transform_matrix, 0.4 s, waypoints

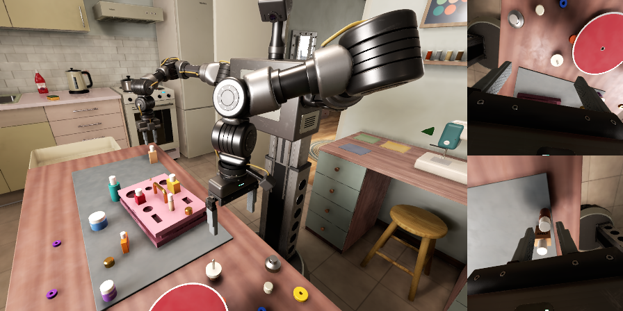R 370 -549 955, 0 0 -100, -100 2 0, 38. L 500 270 1042, 0 0 -100, 100 0 0, 110. Base. Camera 788 589 1413, -60 -67 -43, -75 66 2
right matrix: -0.017 -1.000 0.000 0.370 -1.000 0.017 -0.003 -0.549 0.003 0.000 -1.000 0.955; gripper: 0.038
left matrix: -0.001 1.000 -0.004 0.500 1.000 0.001 0.001 0.270 0.001 -0.004 -1.000 1.042; gripper: 0.110
base: 0.000 0.000 0.000

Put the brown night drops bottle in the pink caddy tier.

right matrix: -0.017 -1.000 0.002 0.370 -1.000 0.017 -0.003 -0.549 0.003 -0.002 -1.000 0.921
